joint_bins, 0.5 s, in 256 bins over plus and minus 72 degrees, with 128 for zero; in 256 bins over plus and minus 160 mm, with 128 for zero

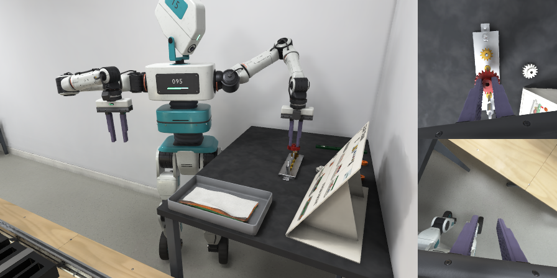R joints 94 51 -80 120 98 -100 67, 382 -204 183, 0 -1 -100, 4 -100 1, 40. L joints 36 126 -60 120 -72 61 -19, 224 534 112, 0 0 -100, 27 96 0, 19. Torso joints 393. Base. Camera 1315 287 538, -93 -12 -35, -11 99 -3

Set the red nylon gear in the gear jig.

128 128 128 128 128 128 128 79 130 131 123 129 129 126 124 0 128 128 128 128
